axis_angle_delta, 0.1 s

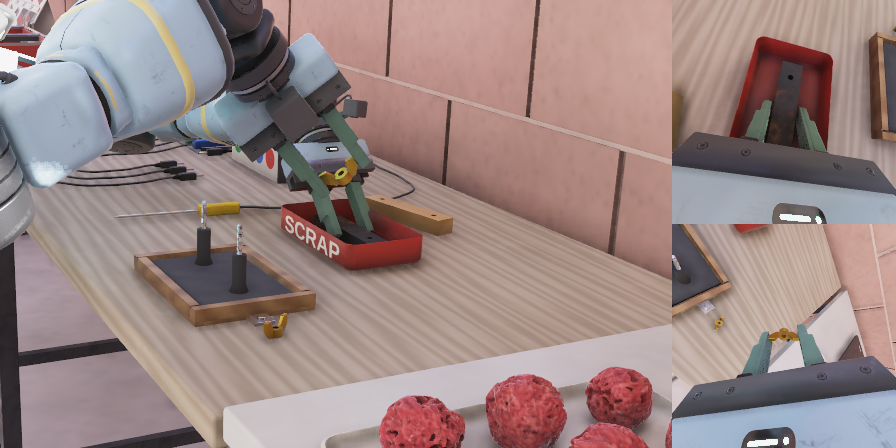R 554 -237 186, 60 29 -74, 78 -2 63, 36. L 633 112 24, 23 -65 -72, -95 -33 0, 36. Base. Camera 387 -1215 415, 16 95 -28, 99 -16 4

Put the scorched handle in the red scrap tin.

right position: 0.0 0.0 0.0; gripper: 2.7
left position: 0.0 0.0 0.0; rotation: -0.11 0.90 0.42 0.1; gripper: 5.0
base: 0.0 0.0 0.0
